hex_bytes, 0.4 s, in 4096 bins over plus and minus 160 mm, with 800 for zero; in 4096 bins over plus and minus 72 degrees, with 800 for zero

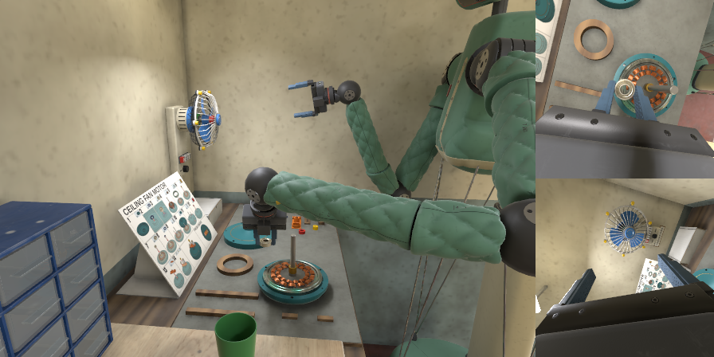R 103 56 1299, -97 16 19, 23 90 37, 110. L -7 408 819, 2 89 45, 100 1 -5, 33. Base. Camera 1403, 0 27 96, 100 0 0

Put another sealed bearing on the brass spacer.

800800800800800800000877A52695800800800FED800800800
